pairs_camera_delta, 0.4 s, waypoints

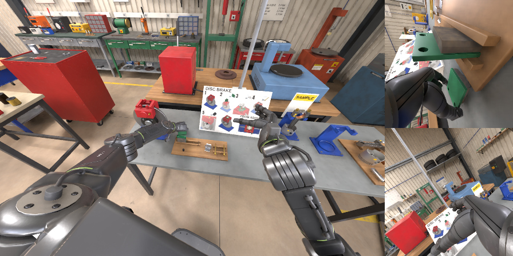R 177 -45 410, -51 -44 74, 84 -45 31, 81, tips 13 -10 103, 18 89 104, 3 90 105, -11 90 102, -24 88 86. L -70 5 906, -3 -2 100, -100 3 -3, 37, tips 13 -5 105, 13 -71 106, 5 -37 53, -8 -35 48, -18 -34 44. Base. Camera 1456, 0 -69 -72

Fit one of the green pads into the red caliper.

R: position x=+0 y=+0 z=+0 rotation rx=+0.1 ry=+0.0 rz=+0.0 | L: position x=+1 y=-19 z=-91 rotation rx=-15.5 ry=+0.3 rz=-0.6 grip=-15 thumb thumb_x=+0 thumb_y=-10 thumb_z=+0 index index_x=+1 index_y=+10 index_z=+0 middle middle_x=+0 middle_y=+0 middle_z=+0 ring ring_x=+0 ring_y=+0 ring_z=+0 little little_x=+0 little_y=+0 little_z=+0 | base forward=+0 left=+0 turn_left=+0.0
